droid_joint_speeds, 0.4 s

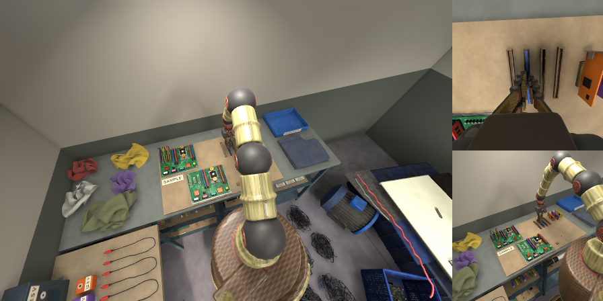R joints 31 61 5 80 0 34 -10, 622 -353 51, 0 0 -100, -35 -94 0, 4. Torso joints 412. Base. Camera 38 140 1045, 46 -37 -81, -63 -78 0

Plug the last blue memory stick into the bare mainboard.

[0.00, -0.05, 0.00, 0.03, 0.00, 0.01, 0.00, 1.00, 0.000, 0.000, 0.000, 0.000]
